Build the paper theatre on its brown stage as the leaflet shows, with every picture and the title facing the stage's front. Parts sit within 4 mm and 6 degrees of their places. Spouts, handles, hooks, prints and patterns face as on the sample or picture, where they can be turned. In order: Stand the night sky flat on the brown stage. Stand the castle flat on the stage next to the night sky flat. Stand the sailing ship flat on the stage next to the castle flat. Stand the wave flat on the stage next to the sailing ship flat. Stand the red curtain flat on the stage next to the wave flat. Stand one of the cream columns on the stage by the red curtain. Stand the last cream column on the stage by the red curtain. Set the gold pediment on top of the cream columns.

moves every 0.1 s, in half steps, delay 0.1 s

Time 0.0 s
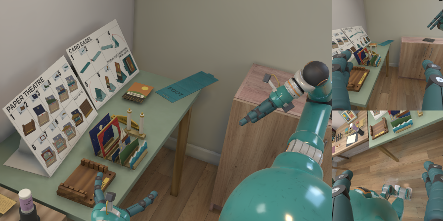C535 R579671491432573498543542580126t500425646i512574647m488574647e652677537 L490685427525508596596505474126t500575645i512426647m488426647e496735323

hold
R500494500 L500494500
R501482498e495486502 L500482500e499494513
R503468499502500501500e493472501 L501466498502500501500e500484520
R503454499e496460500 L503452499e499472519
R503448499e499452497 L503446499499500502500e494462515
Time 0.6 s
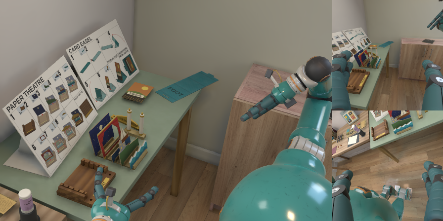C535 R580664491432573499543541580126t500425646i512574647m488574647e651671537 L490678427525507596596506474126t500575645i512426647m488426647e496731326

R503448499501500503500e504452495 L501446498e497458512
R501452498e506456496 L500452500502500501500e504460510
R501458498e504458495 L502456501e508462508
R502460501e507462494 L501460498e508462506
R502462501e507464494 L501462498e509462504
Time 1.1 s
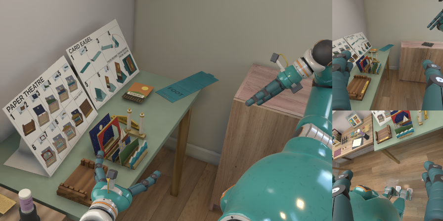C535 R580652491431572499542541581126t500425646i512574647m488574647e652661536 L491666426525507597596507474126t500575645i512426647m488426647e496722329

R500462500e508464492 L500462500e509460504
R500462500e510464491 L500462500e511460505
R499466502e511466489 L500468500e514460504
R497476503498502499500e511474489 L499480502498500499500e519466501
R494492504497502497500e508488492 L494496504496500498500e522476500
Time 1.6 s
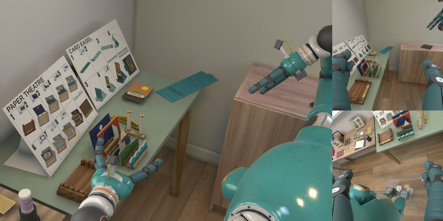C535 R580642491431573499542541581126t500425646i512574647m488574647e654651534 L491656426525507596596507474126t500575645i512426647m488426647e498712330

R496502505 L496506505497500497500
hold
hold
R501494498 L501492498
hold
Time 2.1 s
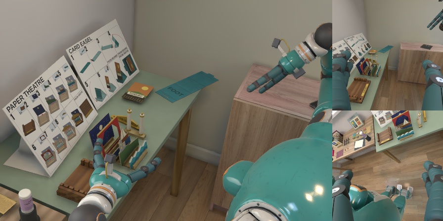C535 R579642492432574499543542580126t500425646i512574647m488574647e655650533 L490657427526508596596505474126t500575645i512426647m488426647e501709330

B501499502
B504494508
B508488517
B512483525
B516478533
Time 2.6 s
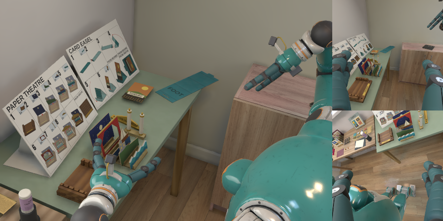C535 R576641494432573497541541581126t500425646i512574647m488574647e652650537 L489656427522508597597505477126t500575645i512426647m488426647e503709330

B519473540
B522469545
B523467548
B525466550
B525465552
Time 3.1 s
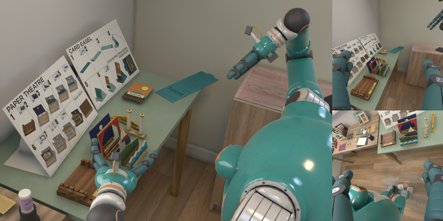C535 R563642510434573486527542587126t500425646i512574647m488574647e632650563 L488656430506508599600505493126t500575645i512426647m488426647e516709336

B525466551
B523469547
B521472542
B517475537
B514479530
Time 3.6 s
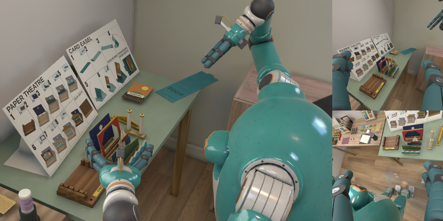C535 R543642525438574473510542590126t500425646i512574647m488574647e598650592 L485656432487508599599505512126t500575645i512426647m488426647e532709346

B511485523
B506491514
hold
hold
hold
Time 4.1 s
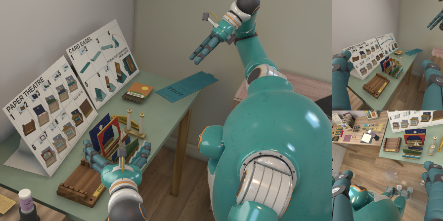C535 R538641528439573470506542591126t500425646i512574647m488574647e590650598 L484656432483508598598505517126t500575645i512426647m488426647e535709349

hold
hold
R488508503503496499500t500505500i500495500m500495500 L497512488500496500500
R476518505505492498500t500512500i500488500m500488500 L496526472500492500500
R466526509507486499500t500511500i500489500m500489500 L493542460500488500500
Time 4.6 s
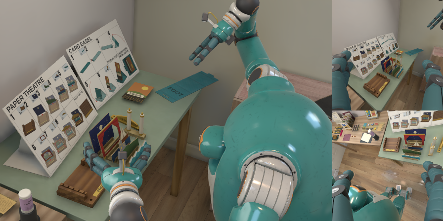C535 R537643528440574470504540591125t500428646i512570647m488570647e590650597 L484658430481508598598505519126t500575645i512426647m488426647e536709348

R455530514509484499500t500510499i500490499m500490499 L490550452500486500500
R448536515510482498500t500507499i500490499m500490499 L488558445500484500500
R445540516512480498500t500506500i500489500m500489500 L488560441500482500500
R444540515512478498500t500506500i500488500m500488500 L487558443500482500500
R441540516512478498500t500506500i500487500m500487500 L490554448498484499500
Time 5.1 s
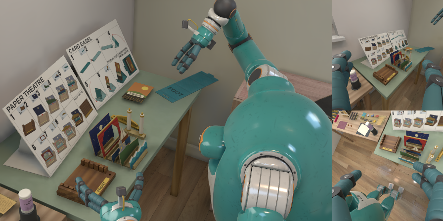C535 R524652532447578467489532594093t500443646i512552647m488552647e586656597 L481672416467507594594505533126t500575645i512426647m488426647e553716349

R443540517512480498500t500507500i500488500m500488500 L491544459498486499500
R443542517510480498500t500508500i500488500m500488500 L494534469500490500500
R444540515510478498500t500509500i500488500m500488500 L496518483500494500500
R443540517509478499500t500509500i500488500m500488500
R443542517509478499500t500509500i500488500m500488500
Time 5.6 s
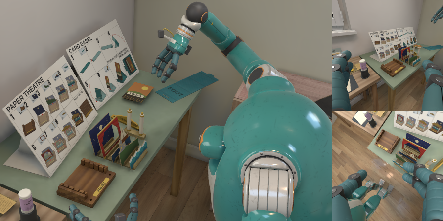C535 R507664536458583464468524592060t500455646i512532647m488532647e577662596 L478681408458508590591505542126t500575645i512426647m488426647e564720351

R444542515509478499500t500510500i500488500m500488500
R444540515509478499500t500512500i500488500m500488500 L500500500
R444540515509478499500t500512500i500495500m500495500
R443540517507478499500t500512500i500495500m500495500
R443542517507476499500t500512500i500496500m500496500
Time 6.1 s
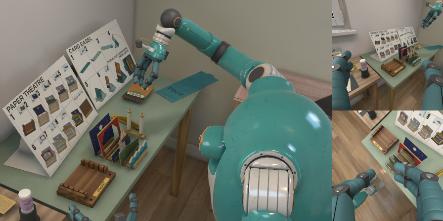C535 R493673540466586462451519585032t500470646i512520647m488520647e568666593 L478681408458508590591505542126t500575645i512426647m488426647e564719351

R444540515506476500500t500506500i500499500m500499500
R444540515506478500500t500505498i500494498m500494498
R444540515507478499500t500503500i500499500m500499500
R443542517507476499500t500506499i500496499m500496499
R443540517504476500500t500513496i500492497m500492497
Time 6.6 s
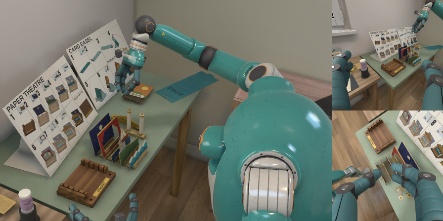C535 R478684544476588460433516573017t500481645i512515646m488515646e556669587 L478681408458508590591505542126t500575645i512426647m488426647e564719351

R443542517504476500500t500502501i500501501m500501501
R444540515504476500500t500502500i500499500m500499500
R444540515504476500500t500495502i500505502m500505502
R445540516504478502500t500497501
R447542517504480502500
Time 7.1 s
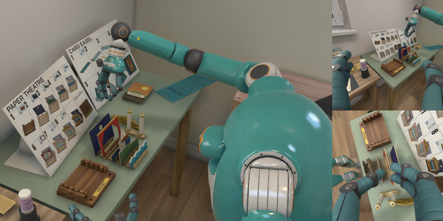C535 R462695548487590458419514556011t500485645i512514646m488514646e542669578 L478681408458508590591505542126t500575645i512426647m488426647e564719351

R455540514502482501500
R466538509503486499500
R480538507503490499500
R489536506502494501500
R495532502
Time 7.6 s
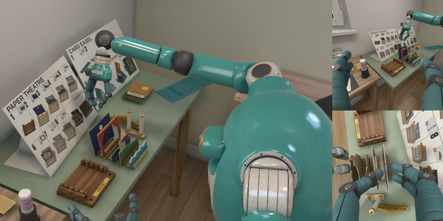C535 R453705550493590457412514544015t500484645i512515647m488515647e531666568 L478681408458508590591505542126t500575645i512426647m488426647e564719351

R499528502
R500524500
R500518500
R500510500
hold
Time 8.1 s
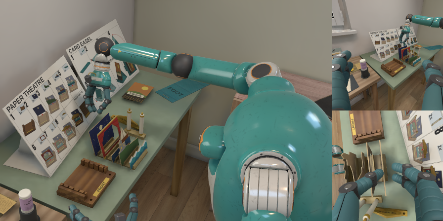C535 R452712550493590457411514544015t500484645i512515647m488515647e531669567 L478681408458508590591505542126t500575645i512426647m488426647e564719351

R500500500
hold
R501502498
R504510495
R507520490
R509530484498498499500
R511538483t500503500i500497500m500497500e508530497
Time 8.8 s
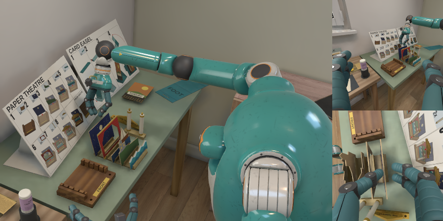C535 R453716548493590457411514544015t500484645i512515647m488515647e532672567 L478681408458508590591505542126t500575645i512426647m488426647e564720351

R513538486t500504499i500497499m500497499e510530498
R510532491501500498500t500502500i500497500m500497500e509524499
R506524496t500505499i500496499m500496499e506514500
R503518497t500499500i500501500m500501500
Rt500499500i500501500m500501500
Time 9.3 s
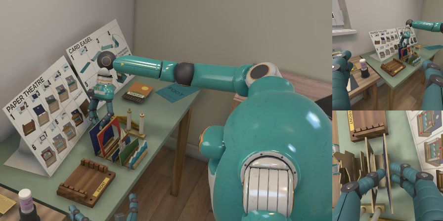C535 R456723546494590457411515543006t500488645i512512646m488512646e534677567 L478681408458508590591505542126t500575645i512426647m488426647e564720351

Rt500498501i500501501m500501501
Rt500503501i500497501m500497501
Ri500496500m500496500
Rt500505500i500494500m500494500
Rt500506500i500494500m500494500
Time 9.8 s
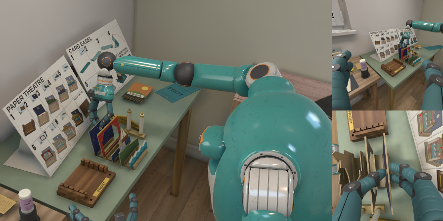C535 R456724546494590457411515543004t500489646i512510647m488510647e534678567 L478681408458508590591505542126t500575645i512426647m488426647e564719351

Ri500495500m500495500
Rt500506497i500496498m500496498
R500502500t500512493i500491495m500491495
Rt500517490i500488493m500487493
Rt500516491
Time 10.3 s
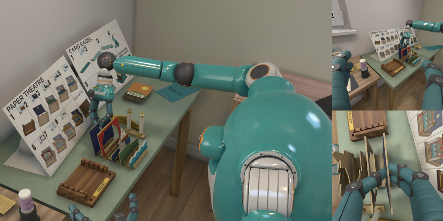C535 R456724546494590457411515543000t500492645i512507647m488507647e534678567 L478681408458508590591505542126t500575645i512426647m488426647e564719351

R500498500t500516492i500487494m500487494
R498494499
R497486501
R495476502
R490468498
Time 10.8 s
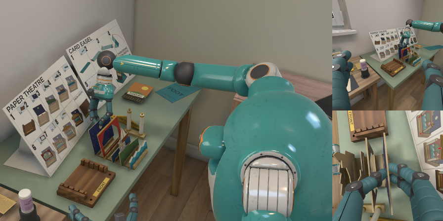C535 R455722546494590457411515543000t500493645i512507646m488507647e534677567 L478681408458508590591505542126t500575645i512426647m488426647e564720351

R485466485501500503500
R481466468502498505500
R473468445503498508500
R468474426505498509500
R465482409507498509500
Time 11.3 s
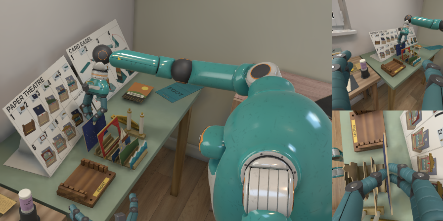C535 R450713538491591459410510543000t500493645i512507646m488507647e531673565 L478681408458508590591505542126t500575645i512426647m488426647e564719351

R462482399508498512500
R468486395507496514500
R478486393507496514500e479510458
R489490398506498511500
R494494406506498511500
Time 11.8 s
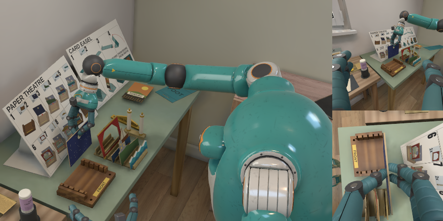C535 R443709510482592465409497541000t500493645i512507646m488507647e524673554 L478681408458508590591505542126t500575645i512426647m488426647e564719351

R500500424504498510500
R502508444501498507500
R501514468
R499514487501500503500
R499508497
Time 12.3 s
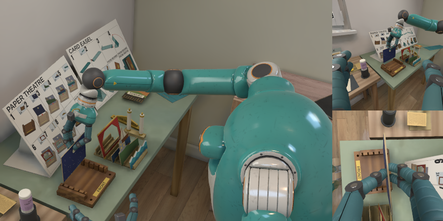C535 R442711495476592468409490540000t500493645i512507646m488507647e521676548 L478681408458508590591505542126t500575645i512426647m488426647e564720351

R500502500500500500500
hold
hold
R497504503501500498500
R496508505
R498508506503500497500
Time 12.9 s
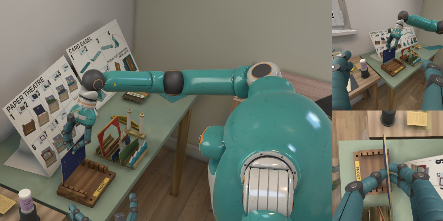C535 R442712495476592468409490540000t500493645i512507646m488507647e521676547 L478681408458508590591505542126t500575645i512426647m488426647e564719351

R498508504
hold
R499504502
hold
hold
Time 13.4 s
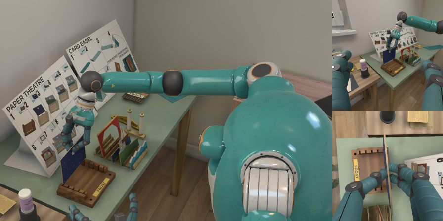C535 R441713496477592470409491540000t500493645i512507646m488507647e521676547 L478681408458508590591505542126t500575645i512426647m488426647e564720351

hold
R501502498m500486493
R501506498
R501510498
R500510500
R500508500
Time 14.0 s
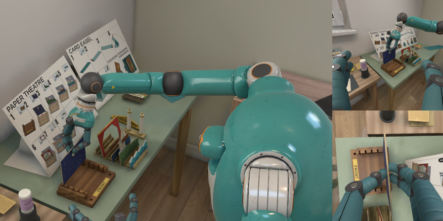C535 R441715496477592470409491540000t500493645i512507646m488507646e521676547 L478681408458508590591505542126t500575645i512426647m488426647e564720351

R499508497
R499506497
R499506497
R500506500
R501508503497500501500
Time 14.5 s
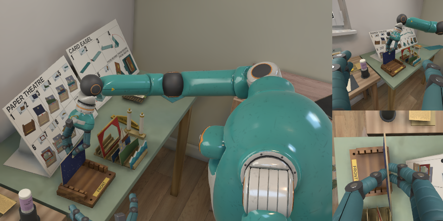C535 R441717495477592470409491540000t500493645i512507646m488507646e521677546 L478681408458508590591505542126t500575645i512426647m488426647e564720351

R500510504497500503500
R502512505497500503500
R503512503497500501500
R501510503
R501510503498500499500
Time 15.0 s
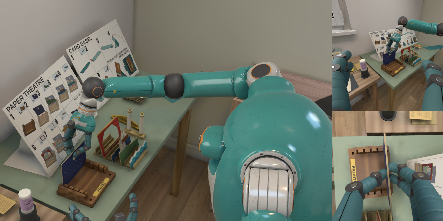C535 R442720496476591467409490540000t500493645i512507646m488507646e523680548 L478681408458508590591505542126t500575645i512426647m488426647e564720351

R501512503
hold
R500504500
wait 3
Rt500508496i500493497m500493497
Rt500499500i500499500m500499500
Rt500499500i500502500m500501500
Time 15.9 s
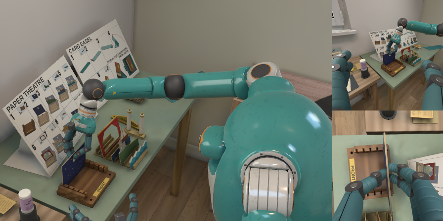C535 R442721497476591466409491540000t500492645i512507646m488507646e523681548 L478681408458508590591505542126t500575645i512426647m488426647e564719351

Rt500498500i500503500m500503500
Rt500497500i500504500m500504500
Rt500495500i500504500m500505500
hold
Ri500502500m500502500
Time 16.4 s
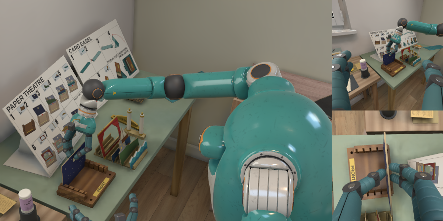C535 R442722497476591467409491540008t500487645i512512646m488512647e523681548 L478681408458508590591505542126t500575645i512426647m488426647e564720351

hold
hold
R500492500
R502478501
R508466508498502499500
R519462517499502497500e507494518
